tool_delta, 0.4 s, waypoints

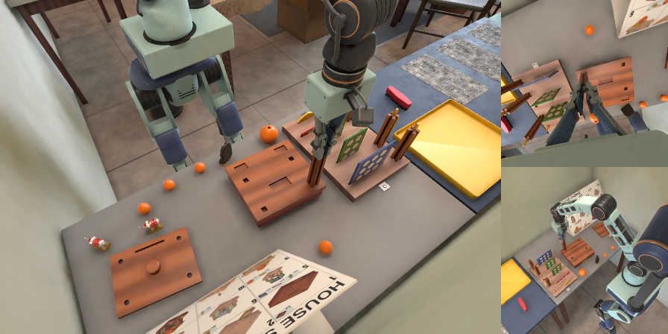R 135 456 369, 0 100 0, -88 0 -48, 7. Base. Camera 629, -3 81 58, 100 4 0

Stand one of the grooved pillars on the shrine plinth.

R499500513500500500493
